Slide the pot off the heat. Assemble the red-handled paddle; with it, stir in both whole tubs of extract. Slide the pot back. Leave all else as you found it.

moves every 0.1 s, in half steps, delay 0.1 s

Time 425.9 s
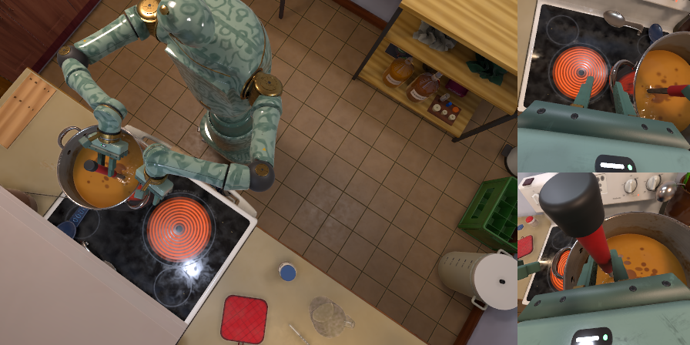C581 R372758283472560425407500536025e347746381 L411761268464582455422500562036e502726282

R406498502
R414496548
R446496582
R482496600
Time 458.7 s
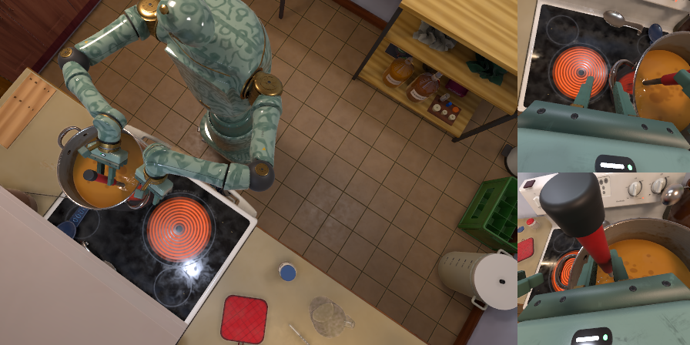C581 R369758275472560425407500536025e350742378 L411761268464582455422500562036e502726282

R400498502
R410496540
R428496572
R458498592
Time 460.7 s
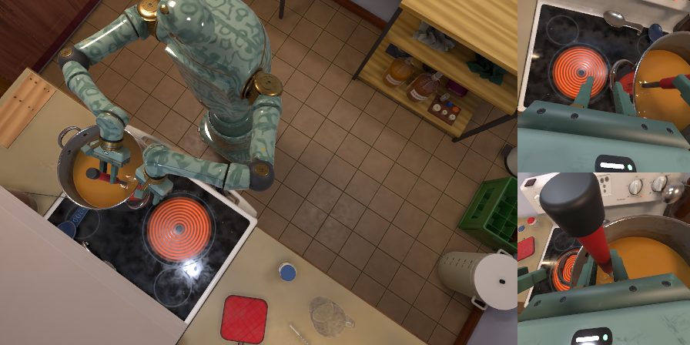C581 R373758278471560425407500536025e350742378 L411761268464582455422500562036e502726282

R400498496
R410498538
R430496572
R462496594
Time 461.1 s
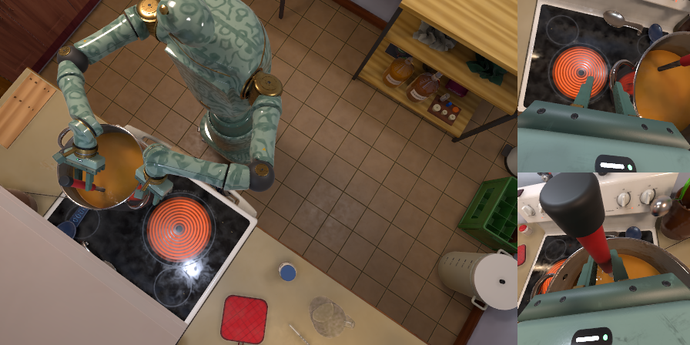C581 R354758280472559425407500535025e342745389 L411761268464582455422500562036e502726282

R492498602
R524498598
R550498586
R576498564e494478522
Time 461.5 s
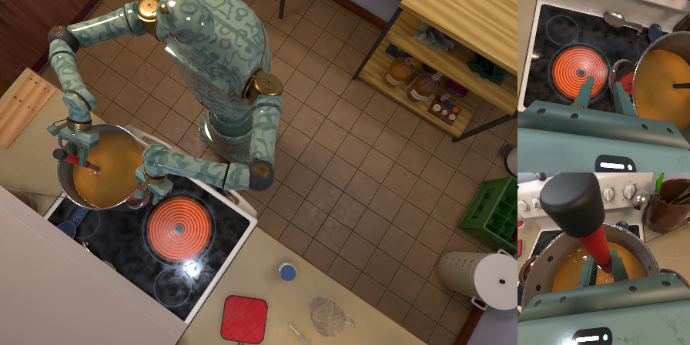C581 R354757301471559424407500536025e335744404 L411761268464582455422500562036e502726282

R592498538e508472484
R592500492e522470446
R580498450e536476418
R550498420
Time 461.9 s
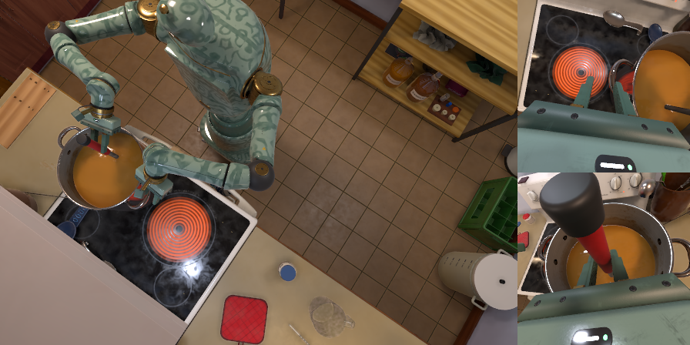C581 R374758303471560425407500536025e340739394 L411761268464582455422500562036e502726282

R516498406
R478498408
R450498420
R424498446
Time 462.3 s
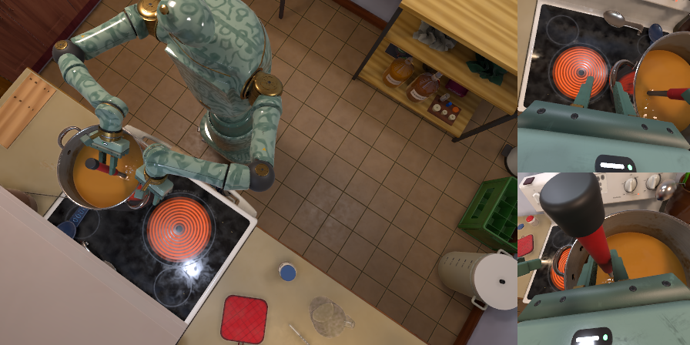C581 R373758285471560425407500536025e347741382 L411761268464582455422500562036e502726282

R408496478
R412496526
R430496568
R466496592
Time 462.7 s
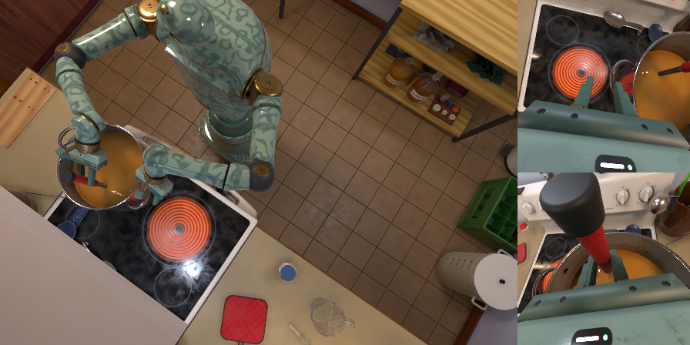C581 R355758284472559425407500535025e340744392 L411761268464582455422500562036e502726282

R502498598
R534500592
R552498580
R538498548
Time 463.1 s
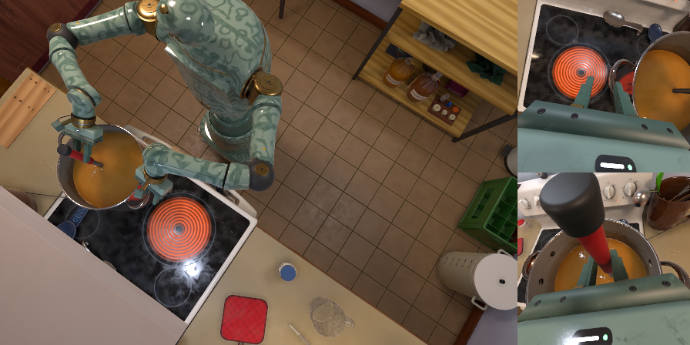C581 R357758304471559424407500535025e335743406 L411761268464582455422500562036e502726282

hold
R502500500
hold
hold
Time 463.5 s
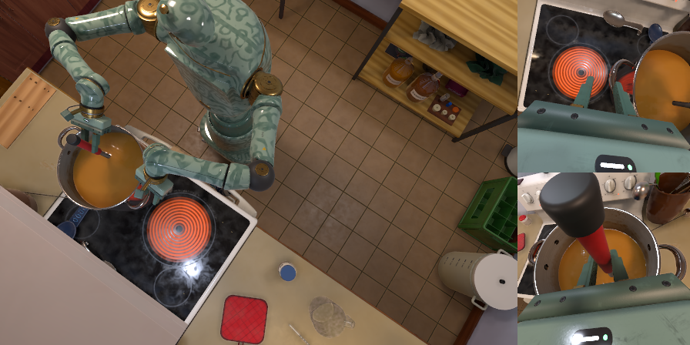C581 R360758308471560425407500536025e335743406 L411761268464582455422500562036e502726282

hold
R536496510
R568498510
R582498486
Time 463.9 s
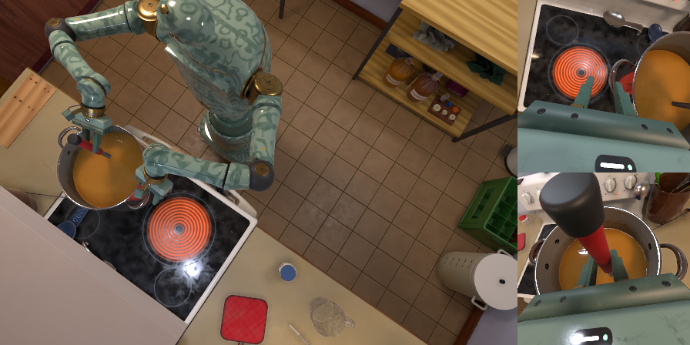C581 R365758309471559425407500536025e336741403 L411761268464582455422500562036e502726282

R580498456
R558498426
R528498408
R496498402
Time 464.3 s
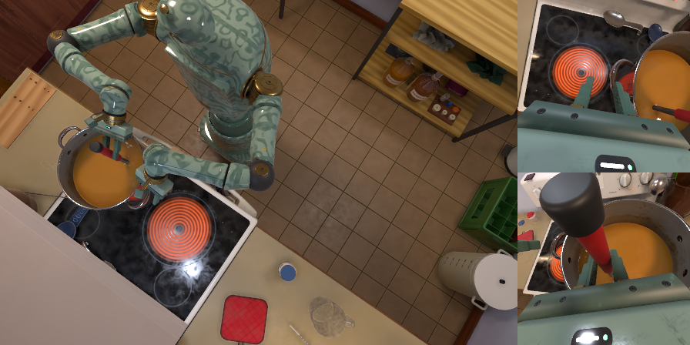C581 R380758294471560425407500536025e345738385 L411761268464582455422500562036e502726282

R470496406
R444498420
R426498440
R414496484
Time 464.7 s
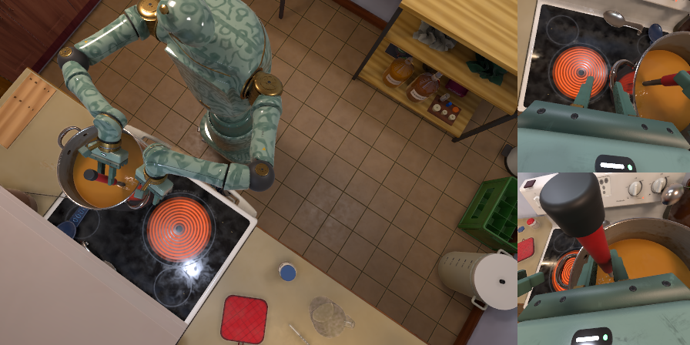C581 R372758277471560425407500536025e349742378 L411761268464582455422500562036e502726282

R414496530
R440496570
R480498588
R526498570
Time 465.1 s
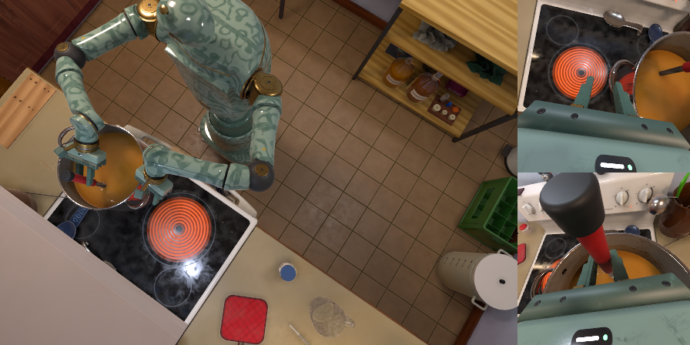C581 R357758288472559424406500535025e340744392 L411761268464582455422500562036e502726282

R556496538
R544486514
R514470504
R488450510498506494500
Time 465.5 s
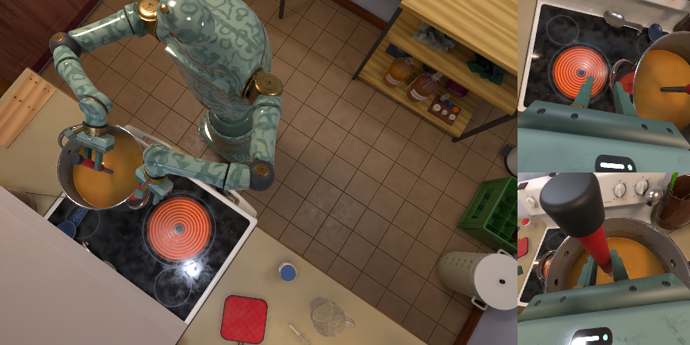C581 R365756293471560425407500536025e340740392 L411761268464582455422500562036e502726282

R468434520494514486500
R446432534492524476500
R428434544490532468500
R422438550488534466500
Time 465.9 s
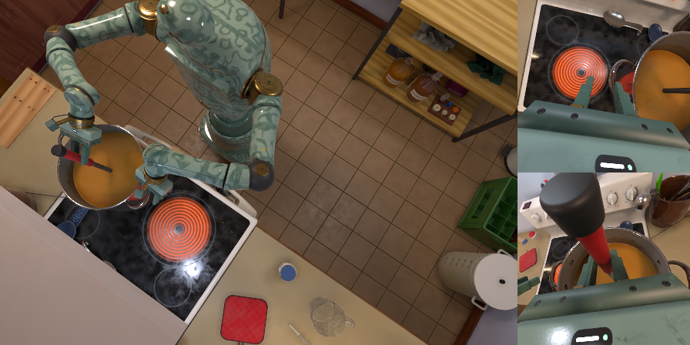C581 R356742298470561427413515548025e338734399 L411761268464582455422500562036e502726282

R424442554488536466500
R434450558488538466500
R440454564488540466500
R450462570488538466500
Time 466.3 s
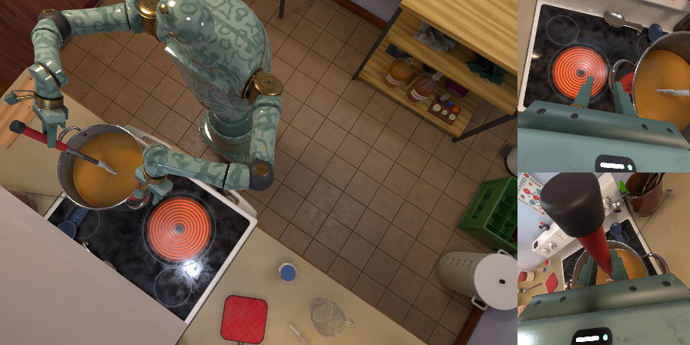C581 R339730310467563430438541567025e336730410 L411761268464582455422500562036e502726282

R456468576486540464500
R462474582486542464500
R468478586486542466500
R470482584486542466500
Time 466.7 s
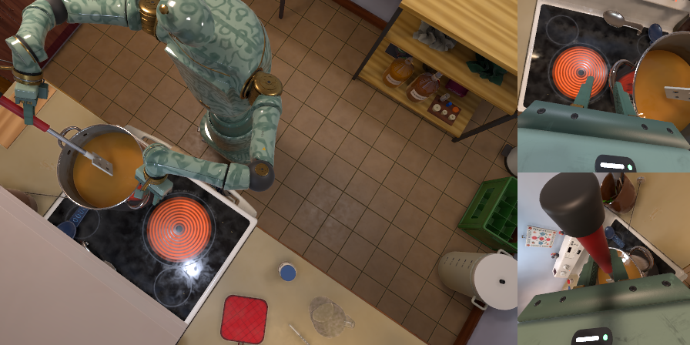C581 R329724328464566434475561575025e334728424 L411761268464582455422500562036e502726282

R472486576486538466500
R484492548492524480500
R496498516498508494500
hold
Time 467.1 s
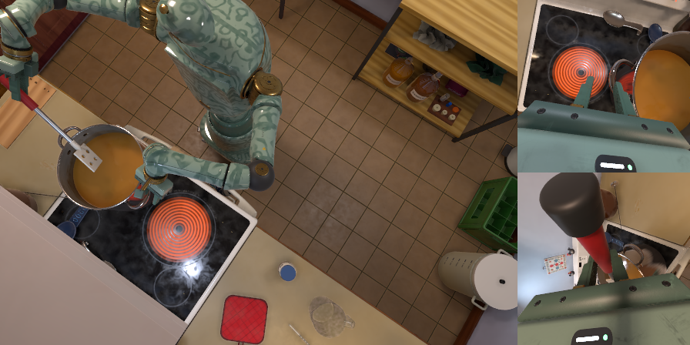C581 R324722341462568438504569573025e334728432 L411761269464582455422500562036e502726282

hold
hold
hold
hold
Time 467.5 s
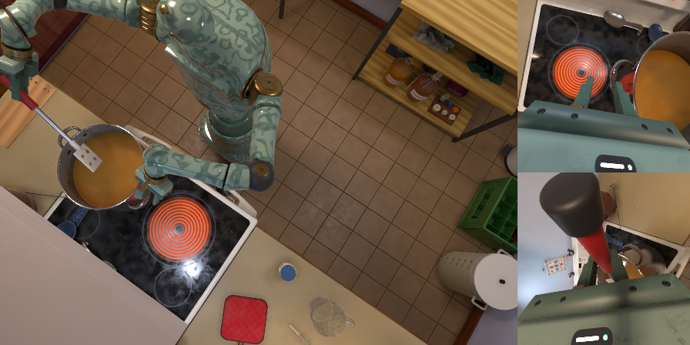C581 R324722340462569438504568573025e334728432 L411761268464582455422500562036e502726282

hold
hold
hold
hold
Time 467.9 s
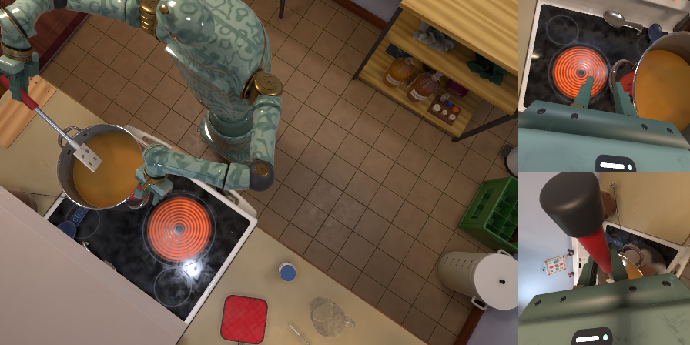C581 R324722340462569438504568573025e334728432 L411761268464582455422500562036e502726282

R500498502498500498500
hold
R500498506498502498500
R488500528492516486500
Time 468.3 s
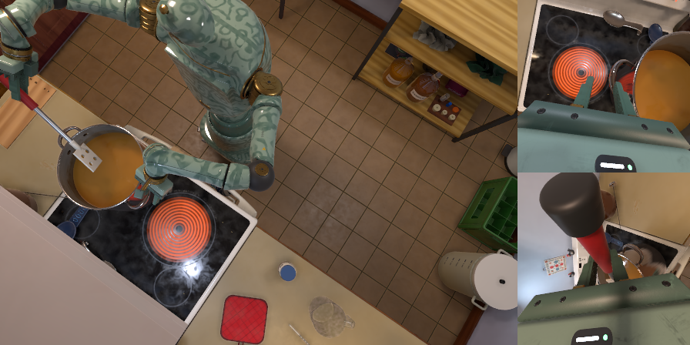C581 R324722341462569438505569573025e334728432 L411761268464582455422500562036e502726282

R470502554486534472500
R458510564484542466500
R452520560484544466500
R450532548484544468500
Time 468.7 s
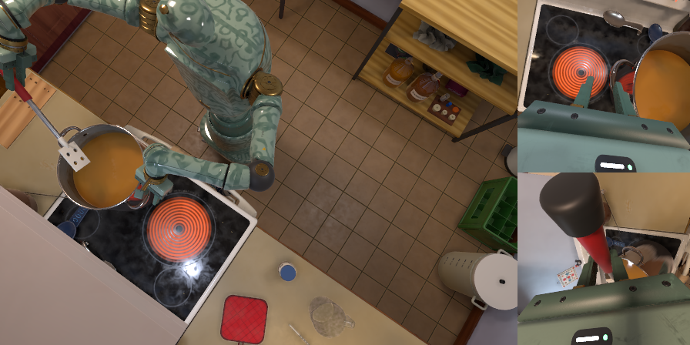C581 R316724351461571441536571561025e335731442 L411761268464582455422500562036e502726282

R446540540484544468500
R446548534484542468500
R448556530484542470500
R452564524484544472500
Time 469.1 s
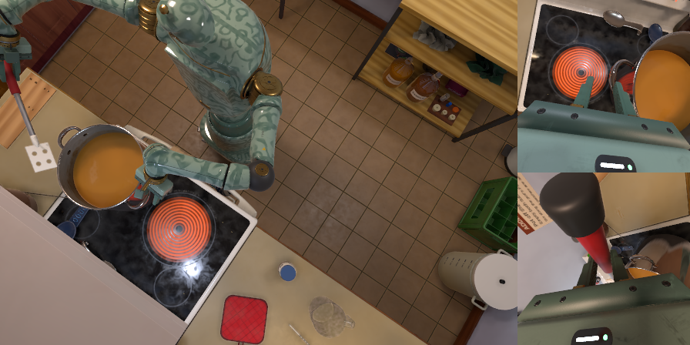C581 R304734359460574446570563534025e335737449 L411761268464582455422500562036e502726282

R458572516482544472500
R466578508482542474500
R470584504484540474500
R476594498484540474500
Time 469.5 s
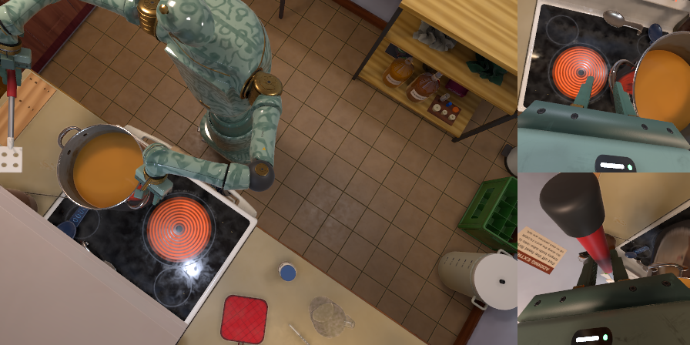C581 R295752362458576450588548499025e335742453 L411761268464582455422500562036e502726282

R480600494484542476500e500514506 Le500502500
R484604490484540476500
R486604486482540476500
R486606486484538478500
